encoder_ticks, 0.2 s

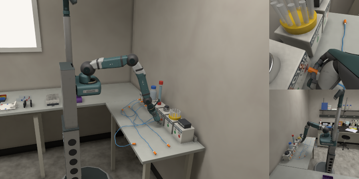R joints 19 71 92 -10 90, 629 -157 39, 54 45 -71, -1 -84 -54, 1, tips 17 35 105, 19 57 107, 7 45 63. Torso joints 859. Camera -189 -1581 897, 35 87 -34, 93 -36 4
2260,2851,3100,1938,3077,1,17,35,105,19,57,107,7,45,63,859

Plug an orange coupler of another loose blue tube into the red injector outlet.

2256,2857,3094,1907,3098,0,22,58,91,24,34,89,7,45,62,859
